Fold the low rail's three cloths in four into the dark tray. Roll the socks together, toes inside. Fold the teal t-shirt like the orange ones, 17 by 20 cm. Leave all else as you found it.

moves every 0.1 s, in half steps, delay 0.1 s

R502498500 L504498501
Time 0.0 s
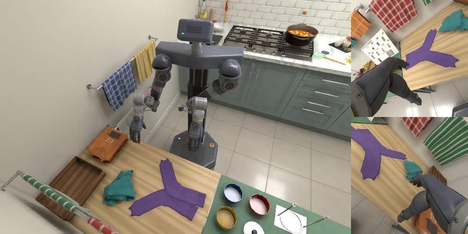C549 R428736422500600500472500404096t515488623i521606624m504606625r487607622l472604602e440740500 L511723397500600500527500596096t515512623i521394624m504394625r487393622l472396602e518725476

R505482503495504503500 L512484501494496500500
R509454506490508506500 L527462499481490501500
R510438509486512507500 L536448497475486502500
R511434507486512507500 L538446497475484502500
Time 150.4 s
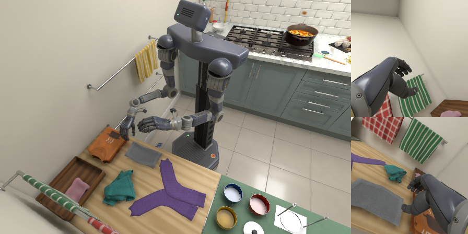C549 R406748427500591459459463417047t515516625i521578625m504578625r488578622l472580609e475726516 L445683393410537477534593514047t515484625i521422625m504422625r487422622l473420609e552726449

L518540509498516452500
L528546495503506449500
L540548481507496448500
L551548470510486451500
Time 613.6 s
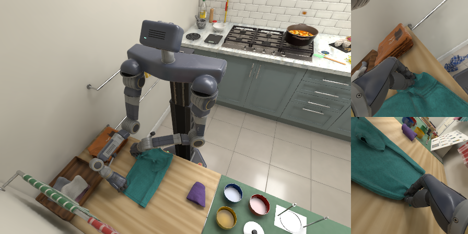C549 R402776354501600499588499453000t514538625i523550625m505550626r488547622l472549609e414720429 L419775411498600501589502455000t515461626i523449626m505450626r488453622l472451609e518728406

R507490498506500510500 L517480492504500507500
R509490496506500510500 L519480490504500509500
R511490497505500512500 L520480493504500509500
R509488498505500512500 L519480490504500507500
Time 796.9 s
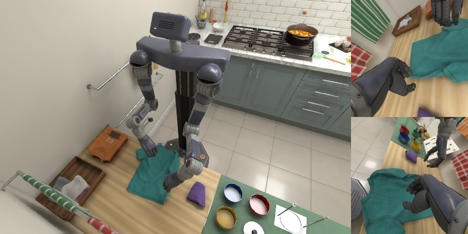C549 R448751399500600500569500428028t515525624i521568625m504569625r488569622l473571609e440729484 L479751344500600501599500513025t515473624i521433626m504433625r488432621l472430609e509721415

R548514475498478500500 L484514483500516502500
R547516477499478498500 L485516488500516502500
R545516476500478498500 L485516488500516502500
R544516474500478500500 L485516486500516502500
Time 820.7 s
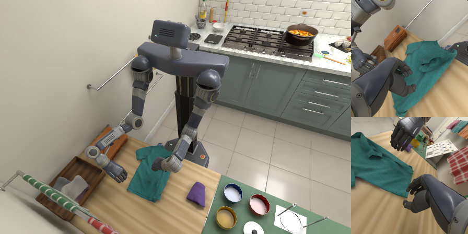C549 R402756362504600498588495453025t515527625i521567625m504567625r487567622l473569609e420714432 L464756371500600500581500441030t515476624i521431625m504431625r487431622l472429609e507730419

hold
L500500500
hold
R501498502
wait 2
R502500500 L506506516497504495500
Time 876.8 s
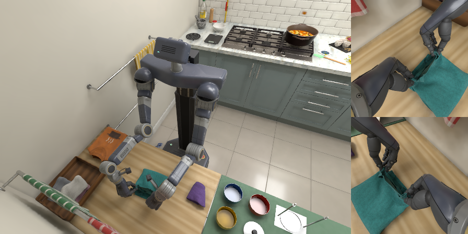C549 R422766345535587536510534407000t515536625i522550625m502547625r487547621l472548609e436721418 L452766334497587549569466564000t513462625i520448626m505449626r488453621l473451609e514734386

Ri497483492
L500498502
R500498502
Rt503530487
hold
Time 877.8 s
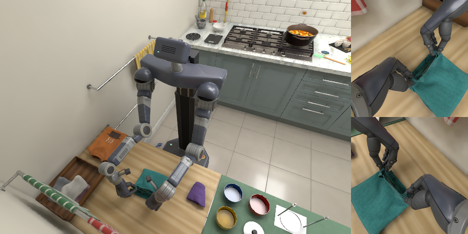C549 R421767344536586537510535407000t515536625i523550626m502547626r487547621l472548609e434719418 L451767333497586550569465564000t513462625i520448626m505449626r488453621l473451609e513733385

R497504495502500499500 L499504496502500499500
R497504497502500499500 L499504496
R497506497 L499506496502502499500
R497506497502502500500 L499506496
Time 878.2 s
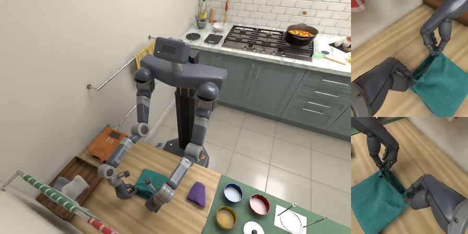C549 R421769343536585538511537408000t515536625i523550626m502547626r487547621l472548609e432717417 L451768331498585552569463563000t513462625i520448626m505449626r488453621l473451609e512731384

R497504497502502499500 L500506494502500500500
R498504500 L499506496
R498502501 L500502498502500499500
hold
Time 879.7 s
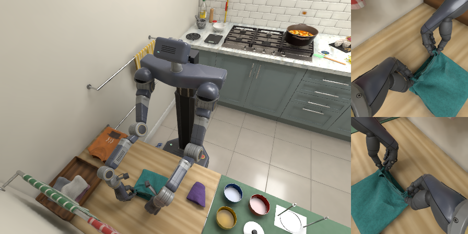C549 R420770341537585538510537408003t516538623i522556626m503555626r487555622l471558610e429714416 L450770330498585553569463562003t514461623i521444626m504443625r487445622l471441610e511729382

R500496502498500501500t499493501i498507499m501508500r500507499l501505499 L500498502498500501500t500508500i500493499m500494500r501493499l501493499
R500498502i499503500m500504500 L500498502t500502500i500499500r500495500
R501500502498500500500t500501500l500503500 L500498500498500501500l500498500
R501498502498500501500 L500500500496500501500
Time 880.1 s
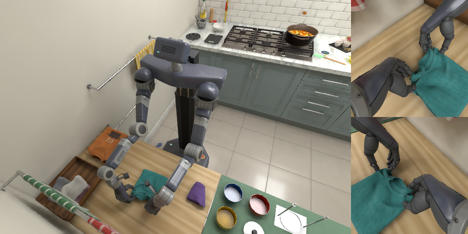C549 R420770341536586537510536407029t515525624i521569625m504568625r487567621l473569609e429714416 L450770329498586551569464563029t515475624i521431625m504432625r488433621l473430609e511730383

R500498502498500501500
R502498500498500501500 L500498500498498501500
R499498496491500502500 L495498495493498504500
R500500492486500505500 L494498492486500505500
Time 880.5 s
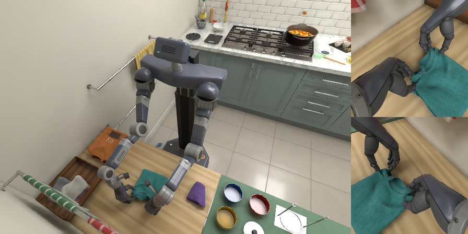C549 R419770340535587536510534407028t515526624i521568625m504568625r487569621l472570609e430715416 L450770328497587549569466564028t515475624i521432625m504432625r487432622l472429609e512731383

R501500490486500505500 L492500492484500504500
R499500487486500505500 L492500492484500506500
R497502487484500506500 L492500490486500507500
R499502489484500506500 L492500490486500505500
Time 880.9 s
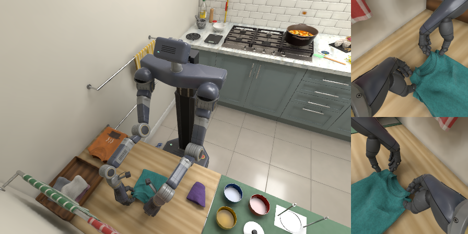C549 R419770337532591526509525404028t515526624i521568625m504568625r487569621l472570609e432718417 L448771326493592539570476567028t515475624i521432625m504432625r487432622l472429609e513733385

R501500490484500506500 L492502490484500504500
R499500489486500505500 L492500490484500506500
R497500487489500503500 L494500490488500505500
R495502486491500504500 L495502488491500504500
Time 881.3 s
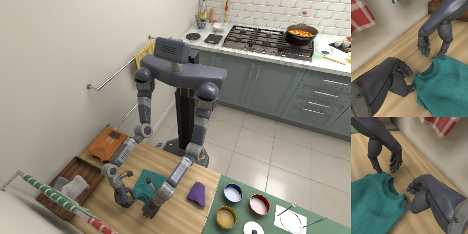C549 R418771333528595516508514401027t515526624i521568625m504568625r487569621l472570609e435722419 L446771322489595529571487569028t515475624i521432625m504432625r487432622l472429609e513735387

R493502488491500504500 L493502486491500504500
R493500488491500504500 L493500486491500504500
R495500488491500504500 L495500486491500502500
R495500486491500504500 L495500486491500502500
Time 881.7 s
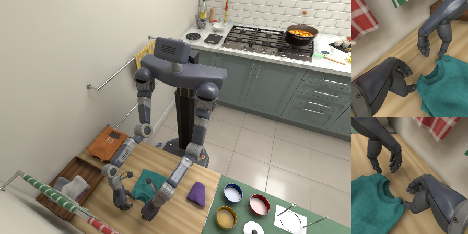C549 R417772329525596509508507401027t515526624i521568625m504568625r487569621l472570609e435722419 L444772319487597522571494570028t515475624i521432625m504432625r487432622l472429609e513736388

R495502486491500502500 L495502488491500504500
R495500488491500502500 L495500488493500504500
R492488498493500502500 L502490492495500503500
R490476506495500503500 L509476498496500501500
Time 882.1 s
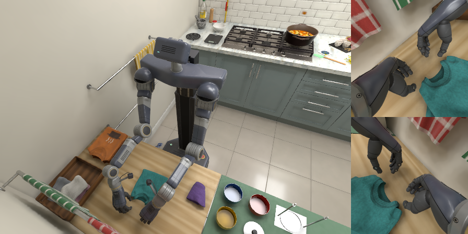C549 R416772325523597503508501400027t515526624i521568625m504568625r487569621l472570609e434721419 L443772315484597516571500570028t515475624i521432625m504432625r487432622l472429609e513735387

R491472510 L512472501496500501500
R491472510498500501500 L514472502496500501500
R490472508498500501500 L513472499498500501500e512496493
R490474508496500501500 L513472499498500501500
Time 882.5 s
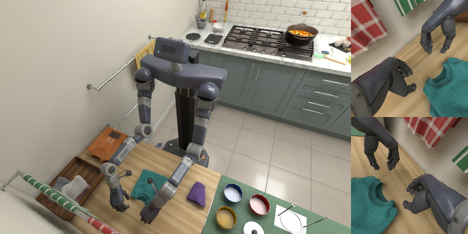C549 R413767326521598500508498400027t515526624i521568625m504568625r487569621l472570609e435722420 L445767314483598513571503570028t515475624i521432625m504432625r487432622l472429609e515736388

R490472508e505494497 L513472499498500501500
R491474512498500501500 L514474503496500501500
R490472524498500501500 L525472508496500501500
R487472536496500501500 L537474516498500501500
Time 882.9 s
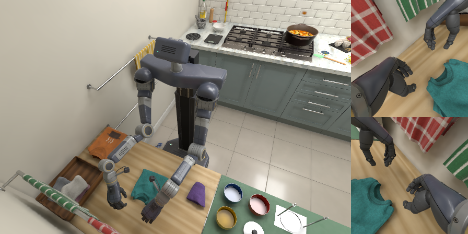C549 R411761328521598497508496400027t515526624i521568625m504568625r487569621l472570609e437722419 L448761314482598511571505570028t515475624i521432625m504432625r487432622l472429609e517736387

R488472540496500501500 L543474519498500501500
R488474540498500501500 L543472519496500501500
R486474540498500501500 L543472519
R486472538 L543474519498500501500
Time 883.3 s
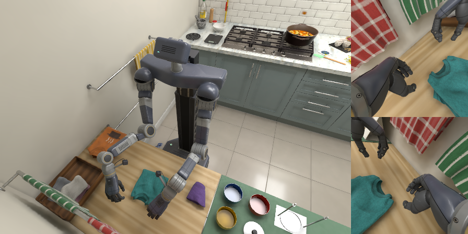C549 R408755336519598494507493401027t515526624i521568625m504568625r487569621l472570609e439727423 L457755317481598508571508570028t515475624i521432625m504432625r487432622l472429609e522740390

R488474540498498501500 L541474519
R488474540496500501500 L543474517498502501500
R488474540 L543472519496502501500
R486472540498500501500 L543472519496500501500
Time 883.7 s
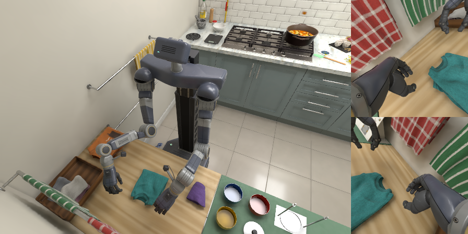C549 R405750344518598492508490401027t515526624i521568625m504568625r487569621l472570609e440730425 L466750321480598506571510569028t515475624i521432625m504432625r487432622l472429609e525743393

R486472540498498501500 L541472519
R487476536498498501500 L539476516498500501500
R492484523498500500500 L524486510
hold
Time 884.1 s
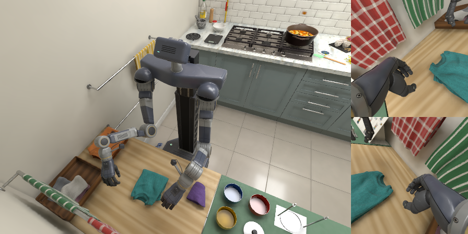C549 R402744352517598490508488401027t515526624i521568625m504568625r487569621l472570609e440732426 L475744324479598503571513569028t515475624i521432625m504432625r487432622l472429609e529745395

hold
hold
R504494516498504501500 L494516509503494497500
R509490531497508503500e523514514 L490536516503488495500
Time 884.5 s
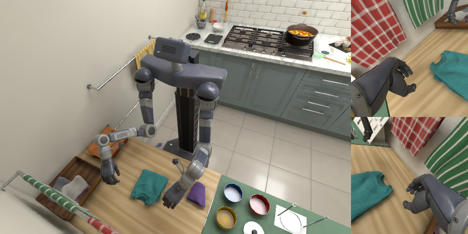C549 R401743353518598489508488401027t515526624i521568625m504568625r487569621l472570609e440732426 L476744324479598503571513569028t515475624i521432625m504432625r487432622l472429609e529745395

R511490538497510503500 L487544519503486495500
R511490538497510503500 L487542517503484495500
R509492537497510503500 L488542515503484495500
R508492535495510503500 L487544517505486495500
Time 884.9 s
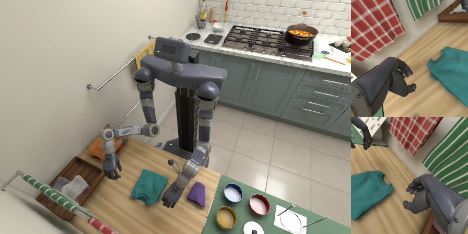C549 R403741360514598486501485401027t515526624i521568625m504568625r487569621l472570609e445736431 L474753328483598504564508577028t515475624i521432625m504432625r487432622l472429609e528748401

R510492534495510503500 L487544517505486495500
R511490536497510503500 L487542517503484495500
R511490536497510503500 L489542518504484493500
R510490534497508503500 L490542516503486495500
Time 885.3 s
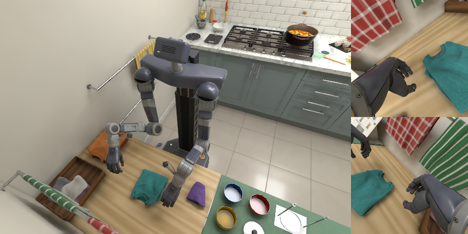C549 R405739367510598481494482402027t515526624i521568625m504568625r487569621l472570609e448741437 L471763331486599506555503584028t515475624i521432625m504432625r487432622l472429609e528751407

R509492529497508503500 L493532511503492497500
R510494525498506501500 L494522507
R511494523498506501500 L497518503
R511494521498506501500 L499518504
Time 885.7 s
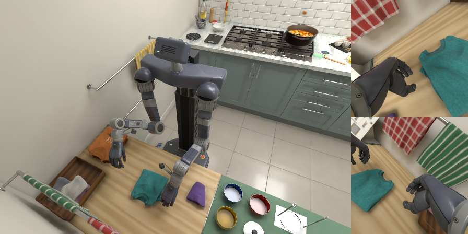C549 R407738373507597478488479403027t515526624i521568625m504568625r487569621l472570609e450744442 L469770333489599507549499587028t515475624i521432625m504432625r487432622l472429609e527752411

R511494521500506502500 L499518506
R511492521500506502500e511506513 L497518505
R511494521498506501500e513506516 L497518503
R511494521498504501500 L497518503
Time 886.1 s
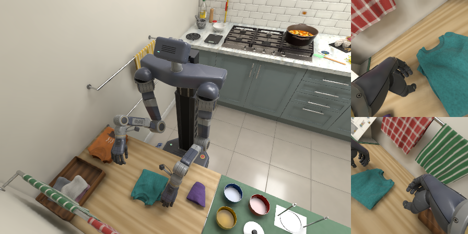C549 R409737378504597477484478404027t515526624i521568625m504568625r487569621l472570609e452747447 L469775334489599507549499587028t515475624i521432625m504432625r487432622l472429609e528753413

R508494518500504502500 L495510505
R507496514500504502500 L492502506
R505496512 L490498508
R505496512500502502500 L490498508
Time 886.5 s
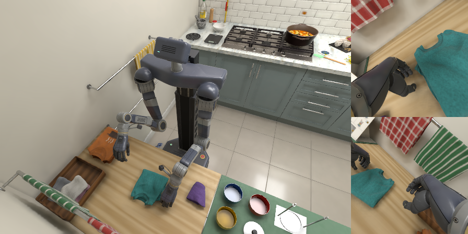C549 R411736381502597476481476405027t515526624i521568625m504568625r487569621l472570609e454748450 L468777335489599507549499587028t515475624i521432625m504432625r487432622l472429609e528753414

R505496512 L490498506
R507494512500502500500 L490498506
R507494512498504500500 L490500506
R505496512 L492500506
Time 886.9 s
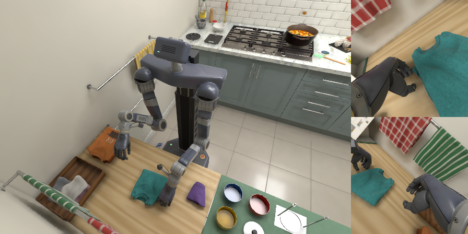C549 R412735384501597475480476405027t515526624i521568625m504568625r487569621l472570609e454749452 L465777336489599507549499587028t515475624i521432625m504432625r487432622l472429609e527753413

R505496514500502502500 L492498508
R505496512500502502500 L490498508
R505496512500502502500 L490500508
R505496512500502502500 L493498504
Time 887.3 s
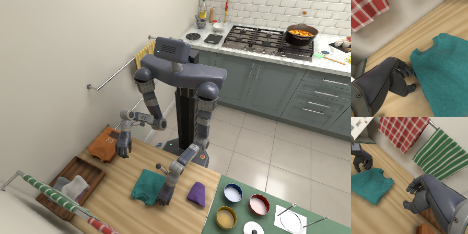C549 R413734386500597474478475406027t515526624i521568625m504568625r487569621l472570609e454750455 L463777337489599507549499587028t515475624i521432625m504432625r487432622l472429609e527753414

R508496517 L504494499
R511498521 L517488496
R511500521 L522486493
R511500521 L522484495
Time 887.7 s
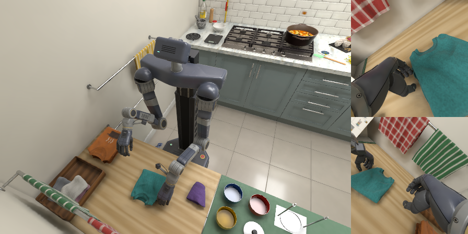C549 R415733389498597474477475406027t515526624i521568625m504568625r487569621l472570609e454751458 L464776337489599507549499587028t515475624i521432625m504432625r487432622l472429609e527753413

R509498521 L520474501498504501500
R508498518 L518462509496508501500
R508500517 L517456515496510501500
R510500517 L516456517496512501500
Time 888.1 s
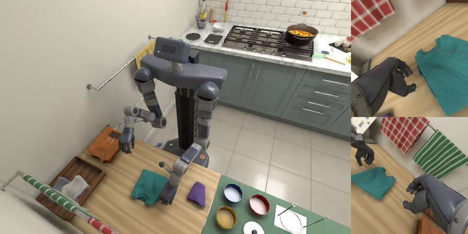C549 R417733393499597474477475406027t515526624i521568625m504568625r487569621l472570609e453753462 L468771337488599506552501586028t515475624i521432625m504432625r487432622l472429609e528753413

R510500519500502502500 L517458515496512501500
R508498518 L517456515495510503500
R508498518 L517456515497510503500
R508500517502500500500 L517458515498512501500
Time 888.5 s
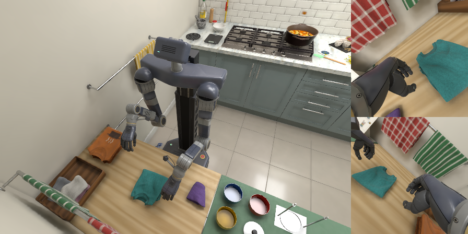C549 R419733397497597474477474406027t515526624i521568625m504568625r487569621l472570609e452754466 L472761340487599503559505581028t515475624i521432625m504432625r487432622l472429609e529753413

R508500517 L517456515496512501500
R508500517 L518456517496510501500
R508500517 L521464530496508501500
R507500514 L524470543494504500500
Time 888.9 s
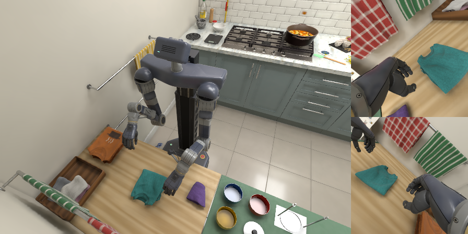C549 R421733400497597475477475406027t515526624i521568625m504568625r487569621l472570609e451755470 L476752343486599501565508575028t515475624i521432625m504432625r487432622l472429609e529753411

R505498514 L527474548491504502500
R505498512 L527474548491504502500
R505500512 L527474548492504500500
R505500512 L527474546492504500500
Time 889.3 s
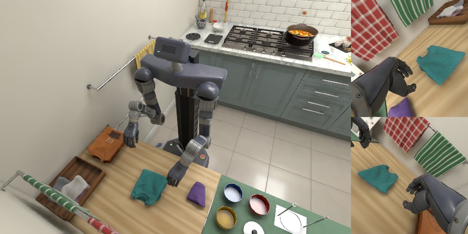C549 R422733403497597475477475406027t515526624i521568625m504568625r487569621l472570609e450756473 L481745352485599496568514572028t515475624i521432625m504432625r487432622l472429609e531755418

R505500512 L527474546494502500500
R505498512 L527474548494502500500
R505498512 L525474548491504502500
R505500512 L527472548491504502500
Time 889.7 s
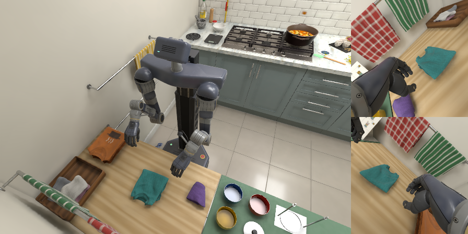C549 R423733405497597475477475406027t515526624i521568625m504568625r487569621l472570609e448756476 L487740362484598490569518570028t515475624i521432625m504432625r487432622l472429609e533756425

R505500512 L527472548492504500500
R505500512 L524476543494504500500
L516486527
hold
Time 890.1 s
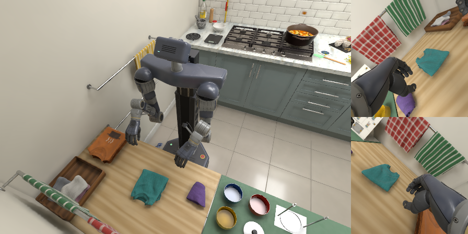C549 R424733407497597475477475406027t515526624i521568625m504568625r487569621l472570609e446757479 L493734372483597484571524566028t515475624i521432625m504432625r487432622l472429609e534757430

L500500502500500500500
hold
R501498502
L501498502
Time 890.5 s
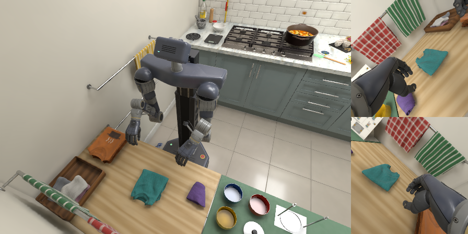C549 R424734407497597475477475406027t515526624i521568625m504568625r487569621l472570609e446757479 L493733373483597483571524566028t515475624i521432625m504432625r487432622l472429609e534757431

B500500499
B498502492
B493505478
B488509462
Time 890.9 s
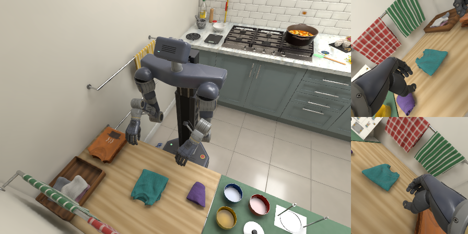C549 R424733408497597475476475406027t515526624i521568625m504568625r487569621l472570609e447757479 L493733373483597484572524566028t515475624i521432625m504432625r487432622l472429609e534757430

B485512449
B483515439
B481516433
B481516432
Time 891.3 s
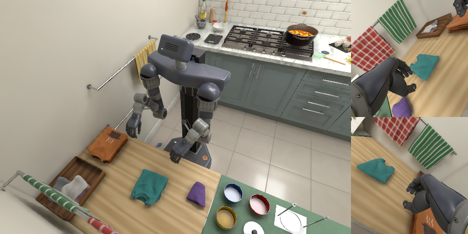C549 R422733423493597476462475411027t515526624i521568625m504568625r487569621l472570609e455757490 L485733378480597486580524554028t515475624i521432625m504432625r487432622l472429609e534757428

B481516435
B483515440
B486512450
B490508463
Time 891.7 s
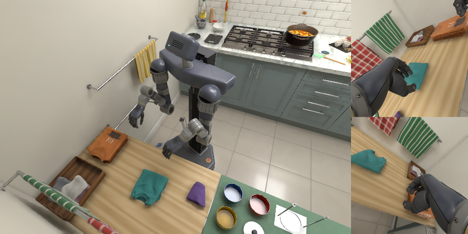C549 R422733443489597477445475420027t515526624i521568625m504568625r487569621l472570609e468757502 L475733386478597491590524537028t515475624i521432625m504432625r487432622l472429609e533757425

B494505478
B498502491
B500500494
B500499487
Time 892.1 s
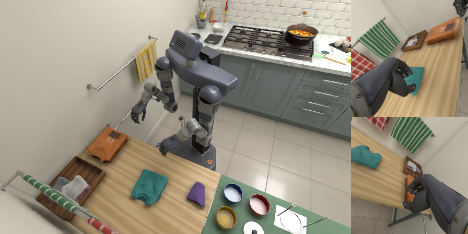C549 R424733450487597478439475425027t515526624i521568625m504568625r487569621l472570609e474757505 L472733390477597492592524530028t515475624i521432625m504432625r487432622l472429609e532757424

B499499477
B498500469
B498500461
B499499453
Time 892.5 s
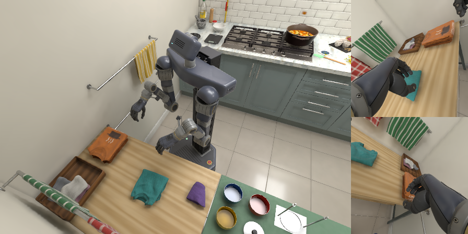C549 R421733456486597479434475429027t515526624i521568625m504568625r487569621l472570609e476757508 L466733393477597494594524524028t515475624i521432625m504432625r487432622l472429609e529757424

B499499446
B498499440
B498499435
R503498503 B498499431
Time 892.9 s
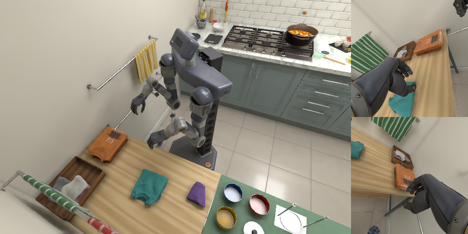C549 R418734473482597482423475441027t515526624i521568625m504568625r487569621l472570609e481757516 L452733403476597498597524508028t515475624i521432625m504432625r487432622l472429609e519757424

B497499427
B497498423
B497498421
B498499420
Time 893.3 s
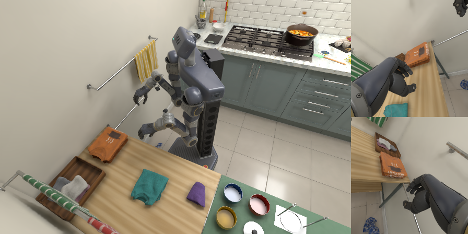C549 R420733497479597487412475459027t515526624i521568625m504568625r487569621l472570609e489757524 L436733421476597503596524486028t515475624i521432625m504432625r487432622l472429609e506757426

B498499421
B497499421
B497499423
B498499426
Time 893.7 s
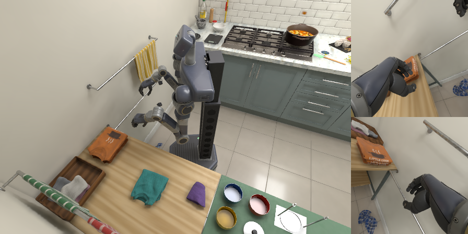C549 R426733522476597492405475482027t515526624i521568625m504568625r487569621l472570609e501757531 L424733444478597509590524463028t515475624i521432625m504432625r487432622l472429609e493757432

B498499430
L500500500 B498499434
B498499439
B498499445
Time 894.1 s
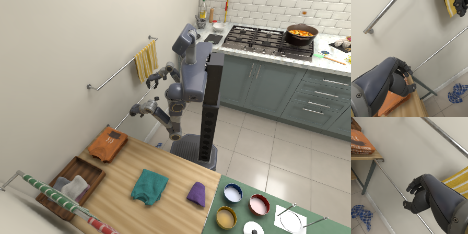C549 R438733542475597498403475504027t515526624i521568625m504568625r487569621l472570609e512757535 L418733467480597514579524444028t515475624i521432625m504432625r487432622l472429609e483757439

B498499452
B499499459
B499499467
B499499475
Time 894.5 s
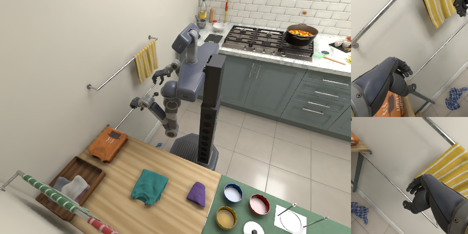C549 R448733554475597501405475519027t515526624i521568625m504568625r487569621l472570609e521757536 L417733483483597516570524432028t515475624i521432625m504432625r487432622l472429609e477757446

B500500484
B500500492
hold
hold
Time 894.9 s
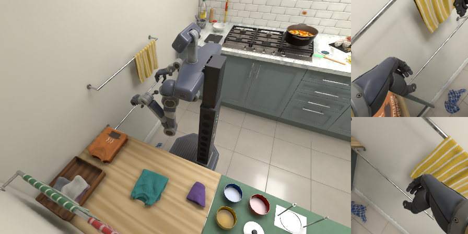C549 R452733558475597503406475524027t515526624i521568625m504568625r487569621l472570609e524757536 L418733489484597517566524429028t515475624i521432625m504432625r487432622l472429609e475757449

hold
hold
hold
R502504500e500504500 L502504500e500504500
R502510499e500510500 L502510499e500510500
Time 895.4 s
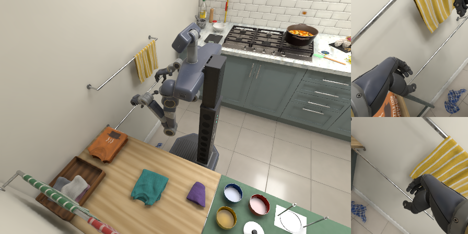C549 R452733558475597503406475524027t515526624i521568625m504568625r487569621l472570609e524757536 L418733489483597517566524429028t515475624i521432625m504432625r487432622l472429609e475757449

R502516499e498518500 L502516499e498518500
R502522500e496524499 L502522499e498524501
R502528500e497530497 L502528500e498530501
R500534498e499536498 L502534500e496536499
